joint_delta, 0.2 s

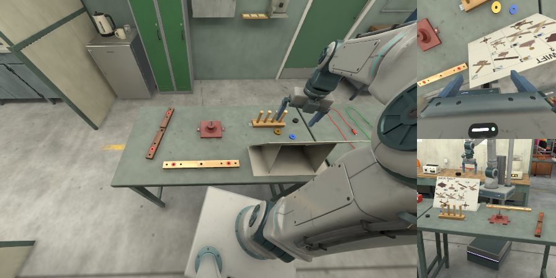R joints 16 0 8 113 0 68 -8, 431 -50 336, 0 0 -100, 0 -100 0, 110. Torso joints 587. Base. Camera -7 169 728, 55 15 -82, 27 -96 0

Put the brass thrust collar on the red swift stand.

R499500501500500500502500 B519501563
